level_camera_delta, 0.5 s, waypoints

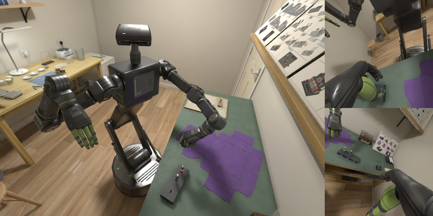R -275 493 450, 0 100 0, 72 0 -69, 96, tips 15 -12 123, 21 106 124, 4 106 125, -13 107 122, -28 104 102. L 188 682 580, 1 100 0, 100 -1 -4, 22, tips 15 -29 124, 23 -66 126, 6 -66 125, -10 -40 66, -21 -39 60. Base. Camera 835, 4 60 80, 100 -6 0

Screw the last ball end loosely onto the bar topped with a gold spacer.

R500501499500500500500t500500500 L519491532499472499501t500500500i500501500m500499500r500500500l500501500 B500500500
